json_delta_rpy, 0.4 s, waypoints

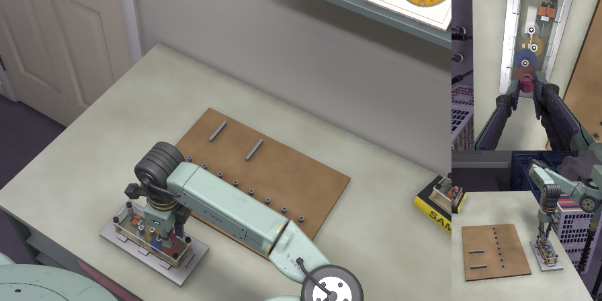R 509 187 93, 0 0 -100, 95 31 0, 20. Base. Camera 148 -277 1148, 46 40 -80, 66 -75 1

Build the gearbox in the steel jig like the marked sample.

{"arm": {"position": {"x": 0.0, "y": -0.1, "z": -3.4}, "rotation": {"roll": -0.3, "pitch": 0.7, "yaw": 0.0}, "grip": 0.00}, "base": {"forward": -0.2, "left": 0.0, "turn_left": 0.0}}
